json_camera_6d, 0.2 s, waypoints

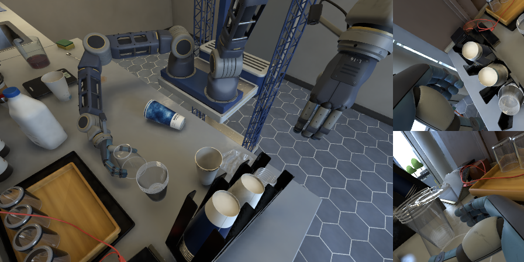R -225 101 640, 96 28 2, -21 77 -61, 67, tips 13 -2 105, 18 77 105, 3 79 105, -11 80 102. L 202 -25 352, 4 56 83, 57 -70 44, 50, tips 12 -8 104, 18 -71 105, 3 -71 105, -11 -71 102. Camera 637, 3 -66 -75
{"right": {"position": [-0.225, 0.101, 0.640], "rotation": [0.184, -0.580, -0.794, -0.209, 0.766, -0.608], "gripper": 0.067, "thumb": [0.013, -0.002, 0.105], "index": [0.018, 0.077, 0.105], "middle": [0.003, 0.079, 0.105], "ring": [-0.011, 0.080, 0.102]}, "left": {"position": [0.202, -0.025, 0.352], "rotation": [-0.822, -0.452, 0.346, 0.568, -0.697, 0.438], "gripper": 0.050, "thumb": [0.012, -0.008, 0.104], "index": [0.018, -0.071, 0.105], "middle": [0.003, -0.071, 0.105], "ring": [-0.011, -0.071, 0.102]}}

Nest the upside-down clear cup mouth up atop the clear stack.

{"right": {"position": [-0.220, 0.069, 0.616], "rotation": [0.075, -0.513, -0.855, -0.201, 0.832, -0.516], "gripper": 0.052, "thumb": [0.013, 0.007, 0.106], "index": [0.017, 0.073, 0.106], "middle": [0.003, 0.075, 0.105], "ring": [-0.011, 0.077, 0.103]}, "left": {"position": [0.202, -0.025, 0.352], "rotation": [-0.822, -0.452, 0.346, 0.568, -0.697, 0.439], "gripper": 0.050, "thumb": [0.012, -0.008, 0.104], "index": [0.018, -0.071, 0.105], "middle": [0.004, -0.070, 0.105], "ring": [-0.011, -0.071, 0.102]}}
